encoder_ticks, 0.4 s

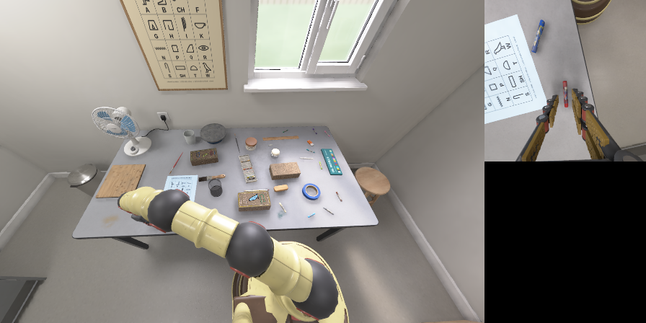R joints -64 56 22 54 0 47 -13, 363 678 38, 0 1 -100, -97 23 1, 30. Torso joints 249. Base. Head -3 53. Camera 50 197 991, 60 -3 -80, -5 -100 1
1323,2690,2301,2657,2053,2586,1900,30,249,0,0,2048,2015,2648

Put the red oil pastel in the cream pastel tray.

1324,2701,2305,2653,2053,2575,1897,8,249,0,0,2048,2015,2648
